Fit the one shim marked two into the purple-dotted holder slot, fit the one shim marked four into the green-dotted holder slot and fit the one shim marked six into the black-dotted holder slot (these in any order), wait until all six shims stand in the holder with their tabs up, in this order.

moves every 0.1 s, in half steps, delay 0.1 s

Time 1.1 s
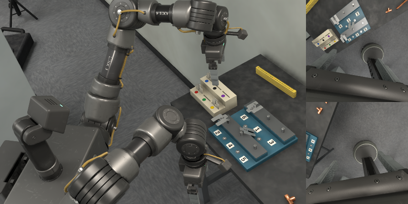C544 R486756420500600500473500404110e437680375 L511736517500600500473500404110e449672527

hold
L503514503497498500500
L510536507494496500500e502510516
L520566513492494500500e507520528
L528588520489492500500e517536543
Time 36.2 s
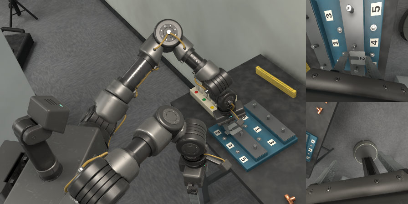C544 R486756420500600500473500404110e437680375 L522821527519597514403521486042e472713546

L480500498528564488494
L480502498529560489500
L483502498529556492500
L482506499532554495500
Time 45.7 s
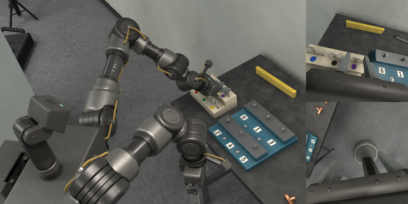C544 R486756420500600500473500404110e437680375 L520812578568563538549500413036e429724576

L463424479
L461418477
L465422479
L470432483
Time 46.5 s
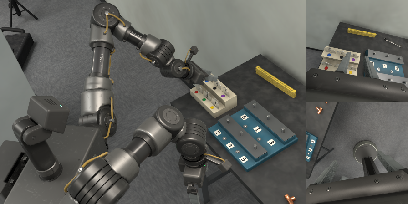C544 R486756420500600500473500404110e437680375 L508787571568563538549500413036e417702569

L500498500
hold
hold
hold
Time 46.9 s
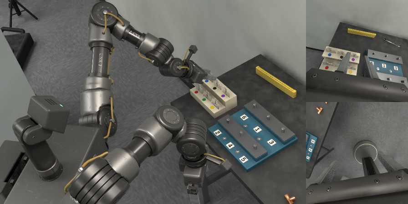C544 R486756420500600500473500404110e437680375 L507786571568563538549500413036e417700569

hold
hold
hold
hold
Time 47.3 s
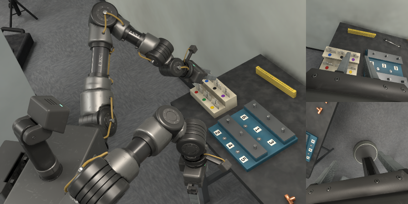C544 R486756420500600500473500404110e437680375 L507786571568563538549500413036e417700569

hold
hold
hold
hold
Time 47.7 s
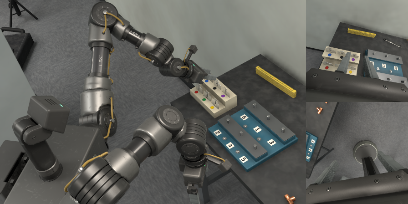C544 R486756420500600500473500404110e437680375 L507786571568563538549500413036e417700569

hold
hold
hold
hold
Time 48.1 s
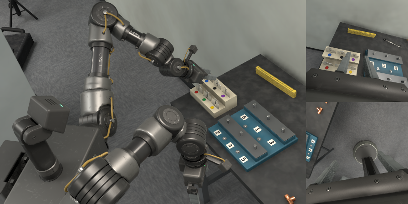C544 R486756420500600500473500404110e437680375 L507786571568563538549500413036e417700569

done
